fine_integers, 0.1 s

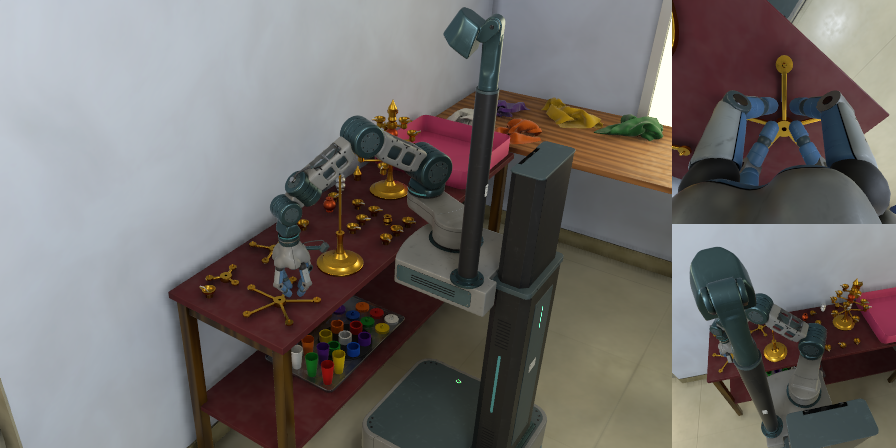R 395 337 59, -4 -4 -100, 14 99 -4, 29, tips 0 -24 158, 24 0 157, 0 24 157, -24 0 157. Base. Camera -709 1617 1273, 51 -69 -51, -80 -60 0
39509,33739,5858,-2230,-30938,635,2898,0,-2438,15764,2364,0,15716,0,2360,15748,-2425,0,15731,0,0,0

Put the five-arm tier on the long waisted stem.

39988,34228,5196,-2213,-31010,428,2947,0,-2460,15719,2467,0,15721,0,2393,15761,-2461,0,15745,-1,0,1
